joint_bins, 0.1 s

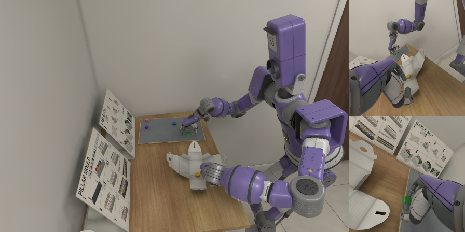R joints 39 38 -11 125 20 -92 40, 480 -265 77, 1 0 -100, 97 -24 1, 11, tips 18 28 107, 18 64 108, 6 45 63, -10 43 56. L joints 104 59 -89 102 121 -55 -65, 457 140 117, -1 -14 -99, 4 99 -14, 10, tips 18 -29 106, 18 -65 108, 6 -43 74, -10 -40 66. Torso joints 406. Base. Camera 690 869 948, -10 -84 -54, -99 13 -3

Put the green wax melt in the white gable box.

135 119 117 129 120 121 131 0 128 128 128 128 128 128 128 128 128 128 128 128 128 128 128 128 128 128 128 28 128 128 128 128 128 128 128 128 128 128 128 128 128 128 128 128
